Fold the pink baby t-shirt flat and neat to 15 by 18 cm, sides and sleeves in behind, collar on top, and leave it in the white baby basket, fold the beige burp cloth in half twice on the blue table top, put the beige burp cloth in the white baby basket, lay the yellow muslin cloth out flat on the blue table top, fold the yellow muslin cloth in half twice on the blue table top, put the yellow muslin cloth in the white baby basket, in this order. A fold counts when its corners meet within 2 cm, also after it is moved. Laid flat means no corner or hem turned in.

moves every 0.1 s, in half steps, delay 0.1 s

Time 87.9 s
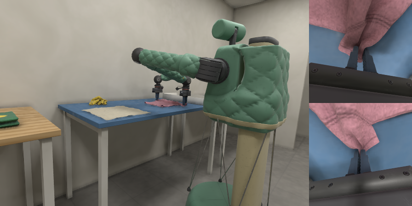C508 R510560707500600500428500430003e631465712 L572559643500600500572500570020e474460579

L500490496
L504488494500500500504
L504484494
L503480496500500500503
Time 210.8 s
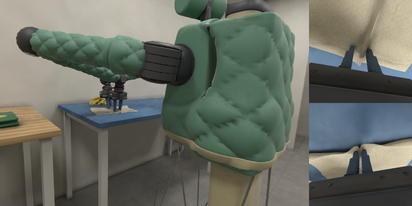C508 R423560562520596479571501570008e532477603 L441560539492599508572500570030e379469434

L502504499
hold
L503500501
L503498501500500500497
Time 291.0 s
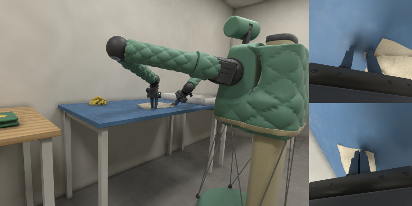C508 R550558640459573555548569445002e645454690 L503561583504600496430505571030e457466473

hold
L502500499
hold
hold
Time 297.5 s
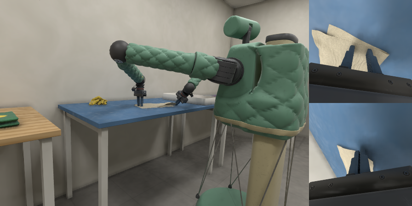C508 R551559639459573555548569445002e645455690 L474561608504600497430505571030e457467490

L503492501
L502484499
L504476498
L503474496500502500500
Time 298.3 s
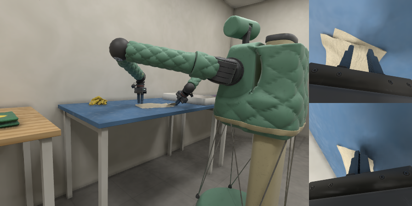C508 R551559639459573555548569445002e644455690 L474554604502600497439504579034e458464485

L507480463503534501505e499502470
L507482463503536501500
L506482466504534503500
L505484473501528502500
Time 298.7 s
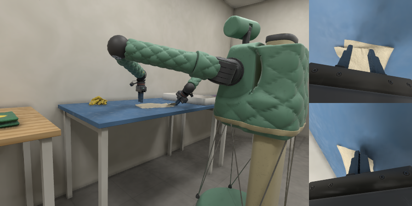C508 R551559639459573555548569445002e645455690 L475550596501600500462500593039e458463475

L506488480501520502500
L506492488501510502500
L503496496500504500500
hold
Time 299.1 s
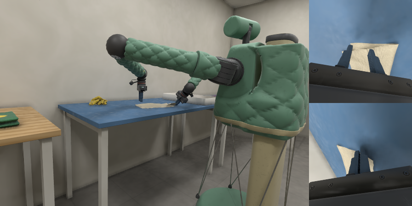C508 R551559639459573555548569445002e645455691 L476549594500600500472500596039e458464472

hold
L506498499500494500500
L512500497501488502500
L518502491501482502500
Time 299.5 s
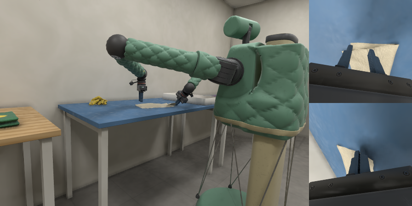C508 R551559639459573555548569445002e645455690 L477549593500600500468500595039e458464472

L524504491501476502496
L528506489503472501500e500502509
L530508488503470501495e500498504
L533510486503468501500
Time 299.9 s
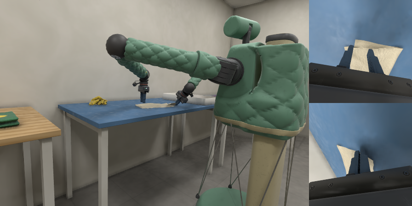C508 R551559639459573555548569445002e645455690 L483552591499600502446498584033e458463470

L532512487503468501500
L530512488501472502500
L526512490501480502500
L523512491501486502500
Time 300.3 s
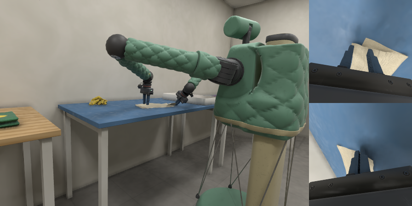C508 R551559639459573555548569445002e645455690 L488555589497600503432496574033e458464470

L516514492
L513514496502498499500
L512516497
L507514497500500500500
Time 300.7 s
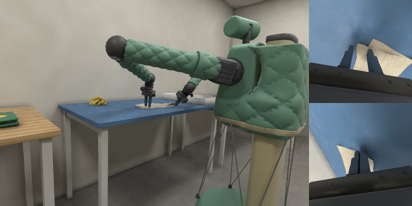C508 R551559639459573555548569445002e645455690 L491559587497600504430495571033e457466470

L504510498
L504506498
L504504498
L503502501
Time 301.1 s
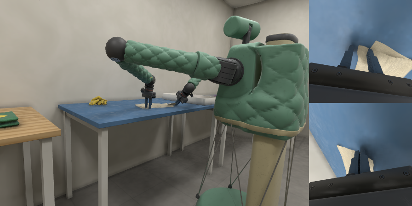C508 R551559639459573555548569445002e645455690 L491561587497600503430496571033e457467470

L503502501
hold
hold
L501496502500500500494
L499496503500500500489
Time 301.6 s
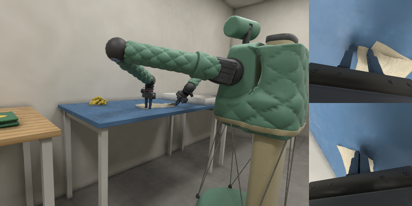C508 R551559639459573555548569445002e645455690 L491562587497600503430496571033e457468471

L497498504
L497498504500500500487
L500496504
L500496504500500500495
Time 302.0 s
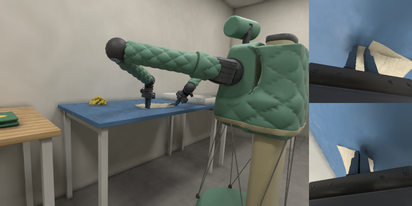C508 R551559639459573555548569445002e645455690 L490561588497600503430496571018e457468471

L499496503
L499496503497500499496
L499496503496500497500e500498522
L498496505496500497495
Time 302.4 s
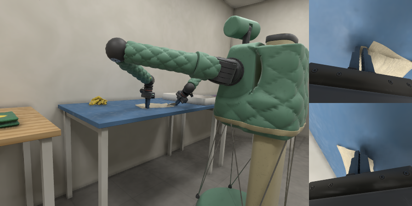C508 R551559639459573555548569445002e645455690 L489561589499600502430498571007e457467472

L498494505
L499494503497500499500
hold
hold
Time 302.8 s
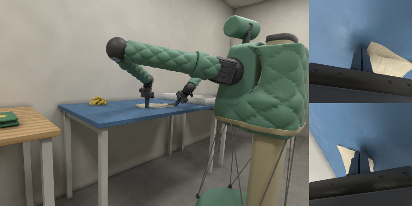C508 R551559639459573555548569445002e644455691 L489561590500600500430500571002e457467474

L502494499
L502490499
L503484501
L503482501
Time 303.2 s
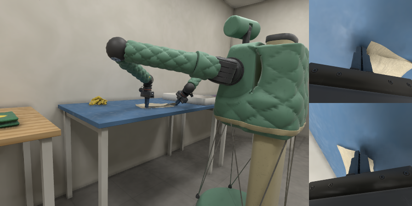C508 R551559639459573555548569445002e644455690 L488560590500600500430500571002e457466473

L503486501
hold
hold
hold
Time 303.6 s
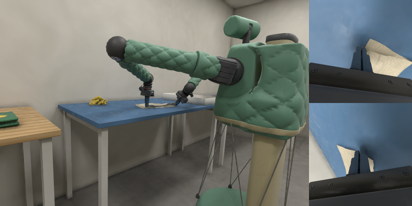C508 R551559639459573555548569445002e644455691 L488558590500600500430500571002e457466473

R501490502499502498500 L501490502503502501500
R499482503500504496500 L498480505506502504500
R496472506500506491500 L496468511510504506500
R493462508499506489500 L492458515512506507500
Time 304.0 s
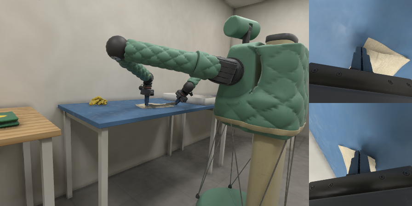C508 R550556640464574556549567444002e644452690 L488555591497600504431495573002e457465471

R490456511498508486500 L488450521512506507500e503482496
R489454514495508485500e495462485 L487446524513506509500
R488452517493508486500 L485446525511506508500
R486452518492508488500 L483446526505508506500
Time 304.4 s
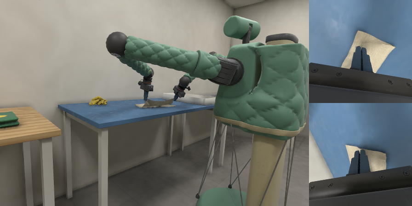C508 R547545643477580555552558438002e644443687 L484542597492599514436484575002e459461469

R483454521489506490500 L479446530502508504500
R482454526485504492500 L479444534501506502500
R478454533480506492500 L474442539498506501500
R473454537478506491500 L470444543496508500500e503478543
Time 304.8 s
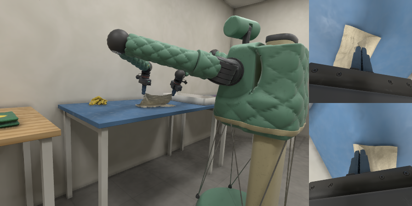C508 R542535649485588545553545429002e649439687 L478530605491599514441484579002e459457473

R471460541478506491500 L466454545496508500500e503482554
R471470541478504491500 L465468548496508500500e502490556
R466482545480504490500e489518505 L462482556494506496500e502500570
R465490552480506492500e480522505 L460492561491506495500e504506582
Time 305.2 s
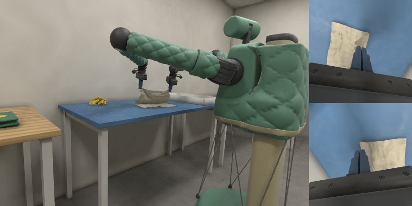C508 R535530658493595532554530421002e651440687 L470525615494599510444488582002e460453484

R464492555480506492500e476528505 L458496566488506494500e505508595
R466494554482504491500e471530505 L460498565488506494500e509510598
R474494543488504493500 L470496554491504495500
R484496527492502497500 L481496534494502496500
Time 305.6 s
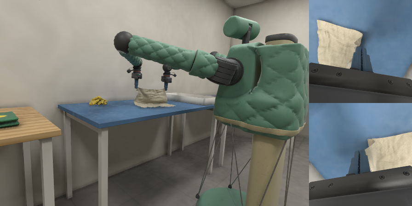C508 R527529669501598519552516416002e647444688 L461525629499600502447498585002e462453501

R495502509 L493502512498502501500
R503508496503500501500 L505512496504502505500
R509520487508500503500 L510526484512500507500
R511530481509500505500 L511536477516500510500
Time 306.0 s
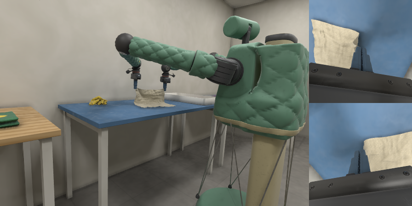C508 R527532670500598520552517416002e647446688 L461529629497600505448494585002e461455500

R512534479510500506500e489510501 L514538473516500510500
R513532476510500506500 L516538473516500510500
R517526474512500507500 L519534471515500508500
R519524471513500509500 L522530467515500508500e494518463
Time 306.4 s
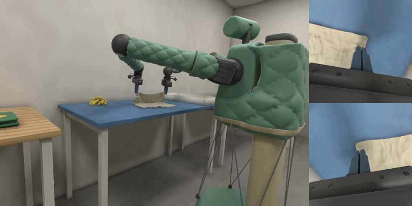C508 R530540665495596528551527418002e647446688 L464538623490598517449480584002e459459490

R523524465516498510500 L524528462516500510500
R526524461519498511500 L527524458518500509500
R525522459521500512500 L526526457515500508500
R525522459519500511500 L527526458515500508500
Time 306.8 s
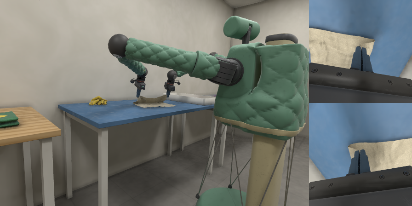C508 R535546655486589543548544424002e645446688 L469545613482594530451465580002e458463477

R526522461518498509500e473504495 L526524461513500509500
R525520464516498510500e470504492 L524520462511500508500
R523518465513500509500 L524520462509500505500
R524518466512500507500 L524520462509500505500
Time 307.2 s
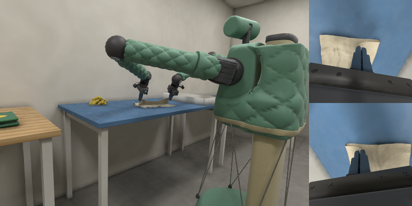C508 R540550648480583551546554430002e641446687 L474550605477590537453457577002e458467467

R522518467512500507500 L524520462509500505500e501516469
R524520466512500506500 L523520460506500504500e501518469
R523520465512498506500 L522518463506500504500e501522469
R520516468510498506500 L521518466506500504500e501522475
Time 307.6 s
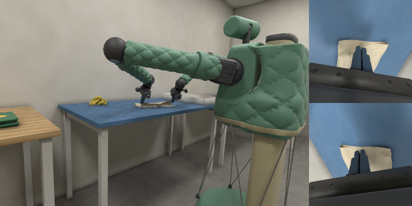C508 R544555641475577559543563435002e634448685 L478555597475587542455451574002e458471458

R520514473509500505500 L518514469504500505500
R517512476506500504500 L517512474504500503500
R512508483504500505500 L513510481503500501500
R510504489504500503500 L507504488
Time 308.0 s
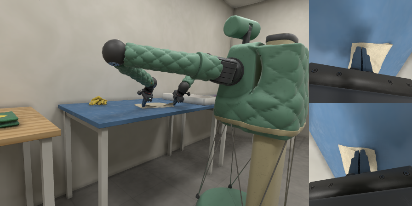C508 R547558635472573563541568439002e629450684 L481558591473585545456448573002e459474452

L505498496501500502500
hold
hold
hold
R504498498 L504498498
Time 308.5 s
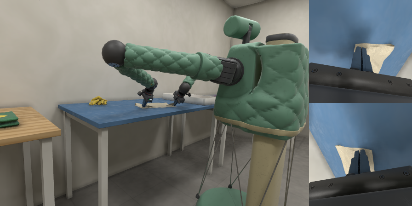C508 R548558635472573563541568439002e628451684 L482558591472585545456447572002e459475451

R506498495 L503498496
R510498493 L503498496
R510498493 L503498496
R512500492e492502497 L504500494
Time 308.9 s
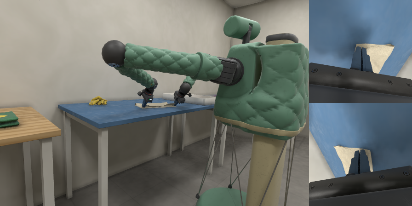C508 R549558634472573563541568439002e628451684 L482559590472585545456447572002e459475451

R512500492 L504500494
R510498493
R506498495500500500510 L501498497500500500510
R504498498500500500506 L500496500500500500507
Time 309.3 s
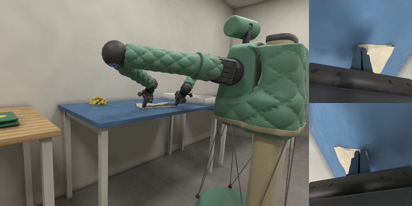C508 R550559632472573563541568439002e627451683 L482559589473585545456447573005e459475450

R503496501500500500509 L501494502500500500506
R502494504 L502494504
R500494504500500500514 L500494504501500502505
R499494503 L500494504
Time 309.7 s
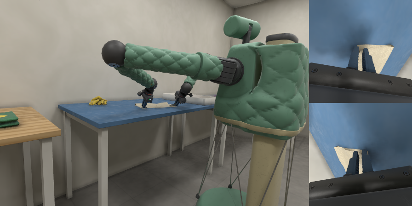C508 R550558633473573563541568439016e628450684 L481559590472585545456447572016e459475450

R501496502500500500504 L500494504500500500505
R501494502
R499496503 L501494502
R501496502
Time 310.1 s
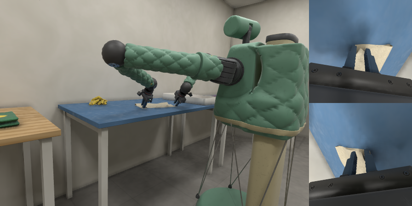C508 R550558633473573563541568439020e628450684 L481558590472585545456447572021e459475451

L503496501
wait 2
R504496498 L504494498
R505492496 L505492496
R506490490 L507486492
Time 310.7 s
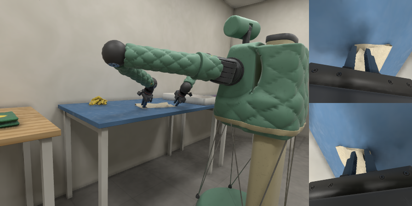C508 R550557633473573563541568439020e629450684 L481558590472585545456447572021e459475450

R509488487 L509482491
R509484487 L509482491
R509484487 L508482489
R507484488 L506480490
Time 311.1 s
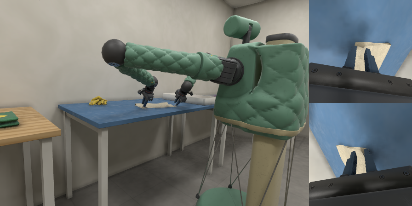C508 R551555631473573563541568440020e628448683 L482555588472585545456447572021e460474448

R504482489 L506480493e501490497
R501482493499500498500 L505482496498502501500
R498482496496498497503e503488496 L502484499496504502503
R494480501494494492500 L500486500490510502500
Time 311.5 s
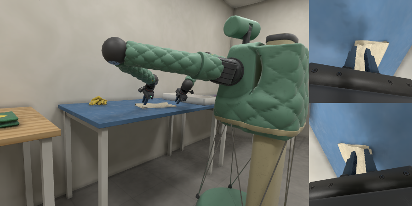C508 R551551629473573563542567439020e629445682 L483551587473585545457447573021e460472447

R488480503490490487506 L501484497486516502505
R485480505485486483500 L499484498482520504500
R483478506483484479503 L499484498480524505503
R483478506482482480500 L499484498478526504500
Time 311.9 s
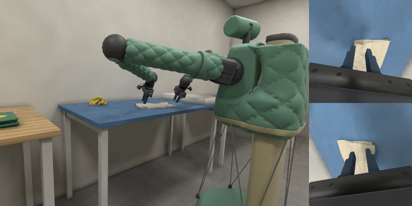C508 R548547629477581554554557438029e634441683 L482549587476589538468455584029e460468449

R483480506482480480504 L499486498478526504504
R486480507480480481500 L499488498479528503500e499476529
R486480507481480483503 L499488498481528502503
R483482506482480484500e512506506 L501488497480526501500
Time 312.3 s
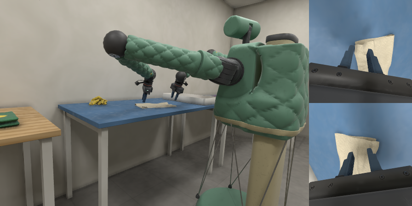C508 R544544631483591538571538440036e641440685 L481546586481594528488469594036e460462453

R483482506481480483503e511508508 L499488498479528501503
R484484508479478483500e509516509 L499490498479528499500
R484484508478478486503 L499490498481528498503
R486482507479480488500 L500488500481528498500
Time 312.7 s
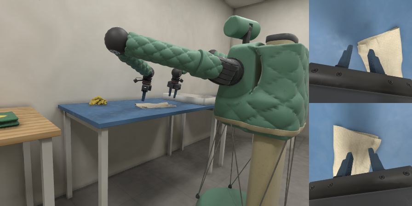C508 R540540632490597521583520449042e644442686 L481545586486597517508484598042e460459458

R486484507481480487500 L500488500481528498500
R486486507481480489500 L501490497483526497500
R489488505482482491503 L501492497486522498504
R493490503487488495500 L502494499490516498500e499490525
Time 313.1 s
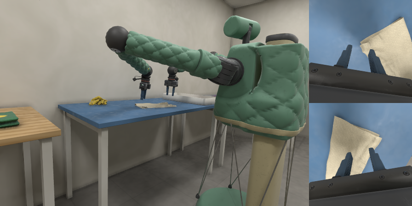C508 R536537634498600506592505460045e645446688 L480543586490599507528496596046e460457463

R496494502492492497500 L502494499493512499500
R500494500
hold
R502496499500500500500
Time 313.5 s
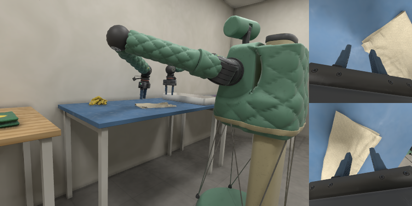C508 R535537634500600500594500465045e645448688 L480543586492600503535500594046e460455464

hold
R503498501
R496498502498496501500 L503498501500502500500
R488498503496494500500e484510499 L504500503499506498500
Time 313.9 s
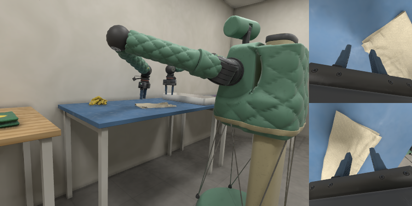C508 R535536634500600500594500465045e644448689 L480543586492600503535500594046e460455464

R478498506496488500500 L504502505499512498500
R467498509496482500500 L505502506499518498500
R454498511493478499500 L506504508498524496500
R449498513491476500500 L504506509498526496497
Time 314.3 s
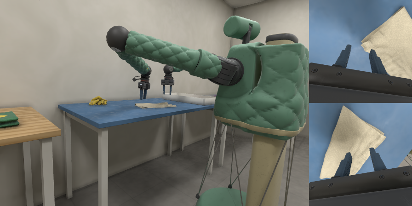C508 R528536636501600496597498476045e639451688 L480544587494600503545500589046e460457466

R444496513489474501500e450536493 L507508510498528496500
R439496511487472502500e447534490 L507508510498530496500
R437496508490470502500 L506508508498530496500
R438498505490470502500 L506508508498530496500
